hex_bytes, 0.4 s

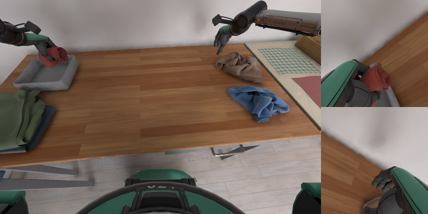R 299 346 592, 1 100 8, 7 -9 99, 50, tips 15 15 125, 21 79 125, 4 79 125, -13 80 122, -28 82 110. L -486 335 484, -1 100 4, 10 4 -99, 12, tips 15 -39 122, 21 -65 125, 4 -67 124, -13 -63 122, -28 -64 109. Base. Head 0 49. Camera 1265, 0 84 55, 100 0 0

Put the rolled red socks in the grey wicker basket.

8008008008008008007AE800800800800800800800800800800800800800800800800800800800800800FFF8008008008008008008008008008008008008008008008168A4800800800
